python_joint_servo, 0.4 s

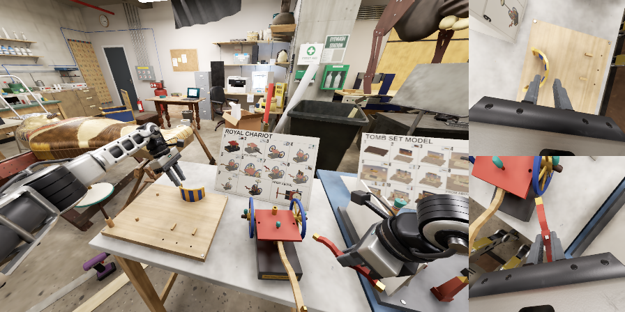R joints 60 67 -66 130 -106 76 15, 378 -196 109, 24 24 -94, 72 -69 0, 15. L joints 74 41 -63 47 -86 93 -87, 566 324 108, -1 -41 -91, -100 3 0, 26. Torso joints 470. Base. Camera 129 18 490, 86 17 -49, 20 -98 0
right.servo_j([1.053, 1.162, -1.146, 2.275, -1.852, 1.321, 0.264])
right.gripper.move(0.015)
left.servo_j([1.291, 0.715, -1.094, 0.825, -1.501, 1.621, -1.525])
left.gripper.move(0.026)
torso.move(0.470)
base.move(0.000, 0.000, 0.000)

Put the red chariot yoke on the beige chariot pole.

right.servo_j([1.144, 1.141, -1.137, 2.321, -1.665, 1.378, 0.047])
right.gripper.move(0.000)
